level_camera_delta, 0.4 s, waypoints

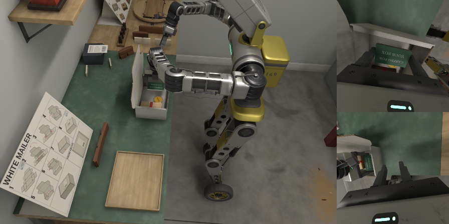R -6 901 1226, -35 89 -29, -2 31 95, 34. L -30 1015 1029, 1 100 0, 100 -1 -8, 90. Base. Camera 1082, 3 77 64, 100 -4 0

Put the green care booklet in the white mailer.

R500500500 L500551500501501501515 B501500500
